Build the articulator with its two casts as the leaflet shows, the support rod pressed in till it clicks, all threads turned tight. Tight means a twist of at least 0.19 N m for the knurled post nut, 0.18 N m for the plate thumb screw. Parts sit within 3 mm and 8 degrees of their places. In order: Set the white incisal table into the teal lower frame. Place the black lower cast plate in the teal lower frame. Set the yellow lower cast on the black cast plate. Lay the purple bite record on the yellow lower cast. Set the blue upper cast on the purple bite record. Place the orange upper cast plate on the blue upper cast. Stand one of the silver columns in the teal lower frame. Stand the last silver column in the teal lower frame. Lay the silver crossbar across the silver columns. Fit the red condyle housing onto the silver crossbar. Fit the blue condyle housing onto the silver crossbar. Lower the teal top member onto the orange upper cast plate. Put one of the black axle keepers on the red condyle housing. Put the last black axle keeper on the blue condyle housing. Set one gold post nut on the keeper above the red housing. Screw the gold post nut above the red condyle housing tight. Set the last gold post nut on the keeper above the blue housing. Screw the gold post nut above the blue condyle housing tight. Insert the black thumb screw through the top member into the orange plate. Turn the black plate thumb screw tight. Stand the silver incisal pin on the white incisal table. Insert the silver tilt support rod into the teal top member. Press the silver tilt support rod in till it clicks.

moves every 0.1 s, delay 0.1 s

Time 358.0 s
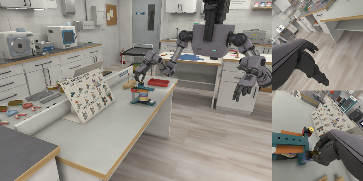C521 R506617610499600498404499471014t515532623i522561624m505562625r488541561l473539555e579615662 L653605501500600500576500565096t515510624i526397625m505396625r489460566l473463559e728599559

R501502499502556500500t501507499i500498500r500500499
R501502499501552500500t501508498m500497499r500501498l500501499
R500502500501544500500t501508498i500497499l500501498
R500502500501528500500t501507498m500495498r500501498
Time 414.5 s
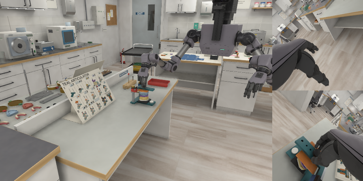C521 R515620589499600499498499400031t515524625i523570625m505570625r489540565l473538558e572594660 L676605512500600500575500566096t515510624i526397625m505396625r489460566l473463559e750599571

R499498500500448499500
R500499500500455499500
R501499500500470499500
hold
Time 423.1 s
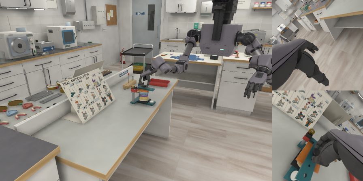C521 R515620589499600501403499525026t515526624i522567625m505567626r488542556l473539552e595597637 L676605512500600500575500566096t515510624i526397625m505396625r489460566l473463559e750599571

R500500500500441500500i500503500
R500500501499441500500t500499500r500499504l500499503
R500499500499442500500m500500499r500499505l500499505
R500499501499441500500r500499507
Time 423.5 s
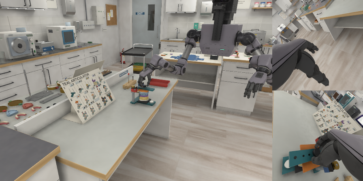C521 R515620589498600500417498444031t515524624i523570625m505570626r488541559l473538555e591605652 L676605512500600500575500566096t515510624i526397625m505396625r489460566l473463559e750599571

R500499500500441499500r500499506l500500504
R500500501500440499500l500500503
R500499501499442499500
R499499501499443499500r500500501
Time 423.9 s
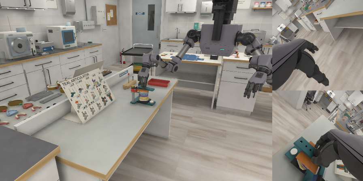C521 R515620589499600499498499400031t515524624i523570625m505570625r489540565l473538559e576598661 L676605512500600500575500566096t515510624i526397625m505396625r489460566l473463559e750599571

R499499501500442498500
R499499500500447498500
R499498500500454499500
R500499500500472499500
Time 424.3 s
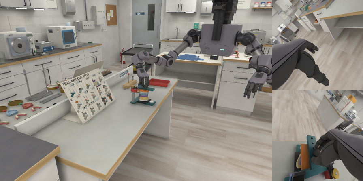C521 R515620589501600499564498423031t515524624i523570625m505570625r489540566l473538559e565579650 L676605512500600500575500566096t515510624i526397625m505396625r489460566l473463559e750599571

R501499500500489500500
R501501501500498500500
hold
hold
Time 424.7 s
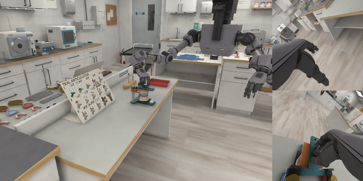C521 R515620590501600498567498426031t515524624i523570625m505570625r489540566l473538559e563575647 L676605512500600500575500566096t515510624i526397625m505396625r489460566l473463559e750599571

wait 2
Rt500503500i500497500m500497500
Rt500505500i500495500m500495500
R500500500500501500500
R500500500500504500500t500499500i500495500m500495500
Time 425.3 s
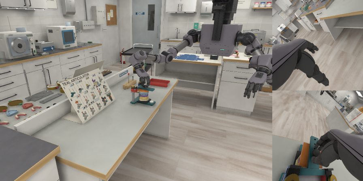C521 R515620590501600498566498425024t515526624i522566625m505566625r489540566l473538559e563576647 L676605512500600500575500566096t515510624i526397625m505396625r489460566l473463559e750599571

R500500500500519500500i500495500m500495500
R500500500500537500500t500505499i500498499m500498499
R502501501500549500500t501513497i500497498m500498498r500500498l500500498
R501501500500556500500t501517496i500496498m500495497r500500497
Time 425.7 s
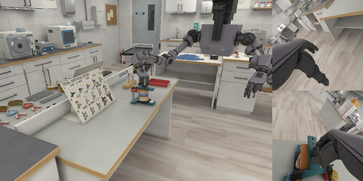C521 R515620589501600499537499407023t515526624i522563625m505564625r489540566l473538559e569590658 L676605512500600500575500566096t515510624i526397625m505396625r489460566l473463559e750599571

R501500499499558500500t502514497i500494499m500493497l500500497
R500500498499559500500t502512497m500492497r500500497
R500500499500558500500m500491497r500500497l500500498
R500500499500558500500l500500498
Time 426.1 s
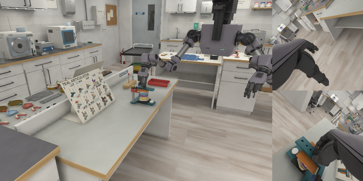C521 R515620589500600498456498410021t514529624i522564625m505565625r489540562l473538556e584603659 L676605512500600500575500566096t515510624i526397625m505396625r489460566l473463559e750599571

R500500499500558501500r500500497l500500498
R500500500501559501500
R500500500502558500500i500494498m500492497r500501497l500501498
R499500500502559500500
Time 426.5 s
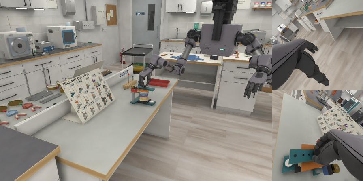C521 R515620589499600498404498473021t515529624i522564625m505565625r489540559l473538554e595602645 L676605512500600500575500566096t515510624i526397625m505396625r489460566l473463559e750599571

R500500499502558500500
R500500499501557500500r500501499l500501498
R500500500501554500500
R500500500501547500500
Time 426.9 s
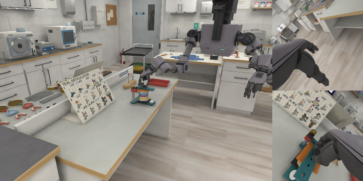C521 R514620589499600500421499561021t515529624i522564625m505565625r488541557l472540551e592588630 L676605512500600500575500566096t515510624i526397625m505396625r489460566l473463559e750599571

R501500500501528500500r500501499l500501499
hold
hold
hold
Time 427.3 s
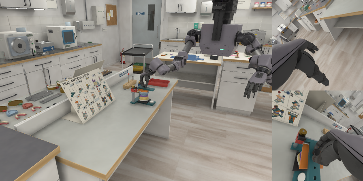C521 R514620589498600501438498579021t515529624i522564625m505565625r488542556l472540551e588581626 L676605512500600500575500566096t515510624i526397625m505396625r489460566l473463559e750599571

Rt501509498i500495499m500494498
R501500500500496500500t500503499i500498499m500498499
R501500500500481500500t500499500i500501500m500501500
R501501500500464500500
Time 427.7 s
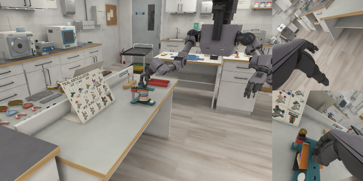C521 R514620589499600501425498566023t516527624i522565625m505566625r488542556l472540550e590584628 L676605512500600500575500566096t515510624i526397625m505396625r489460566l473463559e750599571

R501501500500451500500t500499500i500501500m500501500
R501500501500445500500i500501500m500501500
R501500501500442500500t500497500i500503500m500503500
R501500501500442500500t499497500i500502500
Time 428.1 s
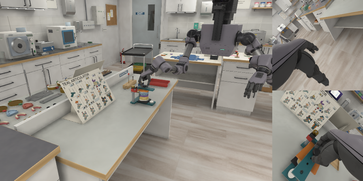C521 R515620589499600500400499493027t516526624i522568625m505568625r488542556l472540550e596600640 L676605512500600500575500566096t515510624i526397625m505396625r489460566l473463559e750599571

R500499501500441500500
R500499500499441500500i500501500r500498504l500498504
R500500500499442500500i500502500r500499505l501497505
R500500500499442500500r500499505l501498506
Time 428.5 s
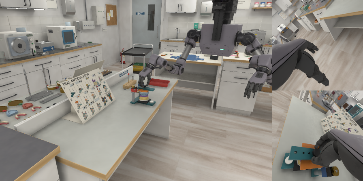C521 R515620589498600499431498428030t515524624i522569625m505570625r488541559l473539554e588604656 L676605512500600500575500566096t515510624i526397625m505396625r489460566l473463559e750599571

R500500501500441499500r500499506l500499505
R499499501500441499500r500499505l500500504
R499499501500442498500
R499499501500443498500r500500502
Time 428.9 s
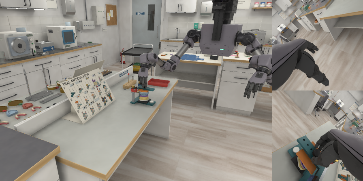C521 R515621589499600499508499400031t515524624i523570625m505570625r489540565l473538559e572595660 L676605512500600500575500566096t515510624i526397625m505396625r489460566l473463559e750599571

R499499501499447498500
R499499501499454499500
R500499501500471499500
hold
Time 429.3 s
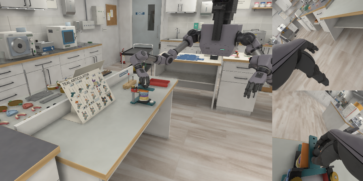C521 R515620590501600498565498424031t515524624i523570625m505570625r489540566l473538559e564576648 L676605512500600500575501566096t515510624i526397625m505396625r489460566l473463559e750599571

R501500500500498500500
hold
hold
Rt500501500i500499500m500499500
Rt500504500i500495500m500495500
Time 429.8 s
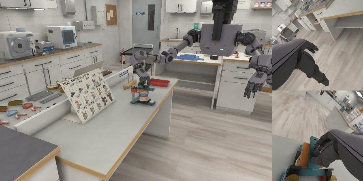C521 R515620590501600498567498426031t515524624i523570625m505570625r489540566l473538559e564576648 L676605512500600500575500566096t515510624i526397625m505396625r489460566l473463559e750599571

hold
R500500500501504500500t500504500i500495500m500495500
R500500500501520500500t500499500i500495500m500495500
R500501500500537500500t500503499i500499499m500498499
